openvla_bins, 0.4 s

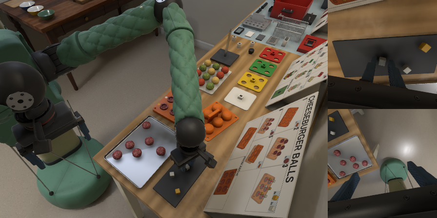R -247 100 512, 4 66 75, -76 51 -41, 110. L 83 203 735, 4 66 75, -84 43 -33, 27. Base. Camera 1579, -4 -66 -75

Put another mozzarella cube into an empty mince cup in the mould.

128 128 128 128 128 128 255 128 128 128 128 128 128 28 128 128 128
